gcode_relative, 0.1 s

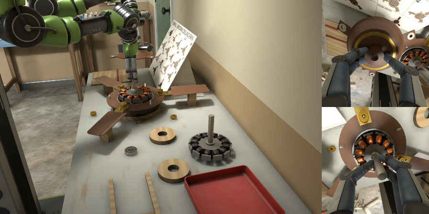R 431 32 139, 0 -11 -99, -24 -96 11, 0, tips 0 -9 144, 12 12 147, -12 1 143. L 471 251 217, -1 4 -100, 20 -98 -4, 33, tips 0 25 145, 12 -24 147, -12 -25 146. Base. Camera 312 -995 526, 19 87 -45, 97 -23 -4

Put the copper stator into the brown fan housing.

T1 G91 G1 X0.5 Y-0.8 Z-4.2
T1 M100 (index) 0.0 -1.0 -1.0
T1 M100 (middle) 0.0 1.1 1.1
T2 G91 G1 X0.0 Y0.0 Z0.0 A0.0 B0.0 C0.0 S17.9
